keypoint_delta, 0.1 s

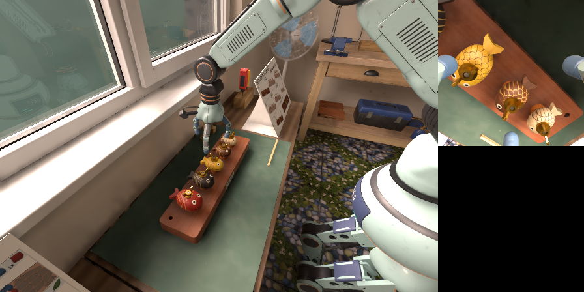R -35 431 581, -4 100 2, 17 -1 99, 112, tips 0 -65 147, 55 31 147, -55 32 147. Base. Camera 592, -1 63 78, 100 1 0

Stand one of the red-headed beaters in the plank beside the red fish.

R500492511494500516500500485t500506500i491495500m509495500
